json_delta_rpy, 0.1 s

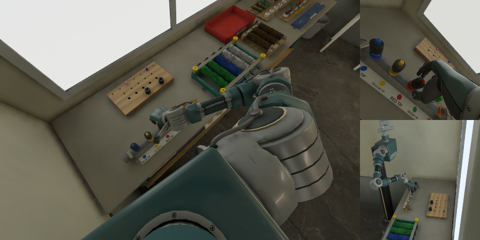R 370 -107 107, 1 -2 -100, 95 30 0, 44, tips 15 18 124, 24 76 125, 6 78 125, -10 41 62, -21 40 55. Base. Head -34 66. Camera 101 -39 752, 33 -23 -91, -57 -82 0

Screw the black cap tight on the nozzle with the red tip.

{"arm": {"position": {"x": 0.2, "y": 1.2, "z": 0.3}, "rotation": {"roll": 0.1, "pitch": -0.2, "yaw": 9.0}, "little": {"little_x": -0.5, "little_y": 0.0, "little_z": 1.7}}}
